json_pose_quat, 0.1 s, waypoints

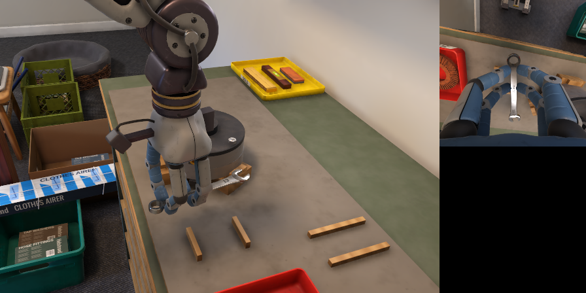R 724 34 105, 0 0 -100, -21 98 0, 7, tips 18 -10 146, 18 14 146, -18 13 146, -18 -10 146. Base. Camera 617 -377 483, 31 77 -56, 94 -35 4
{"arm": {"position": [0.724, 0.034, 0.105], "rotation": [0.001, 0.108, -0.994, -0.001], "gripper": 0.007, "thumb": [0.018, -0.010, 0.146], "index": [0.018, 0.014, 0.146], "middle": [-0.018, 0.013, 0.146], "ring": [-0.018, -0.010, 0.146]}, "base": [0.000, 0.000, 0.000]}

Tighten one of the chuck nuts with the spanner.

{"arm": {"position": [0.694, 0.067, 0.115], "rotation": [0.001, 0.295, -0.955, 0.000], "gripper": 0.000, "thumb": [0.018, 0.007, 0.138], "index": [0.018, -0.010, 0.133], "middle": [-0.018, -0.010, 0.134], "ring": [-0.018, 0.015, 0.133]}}
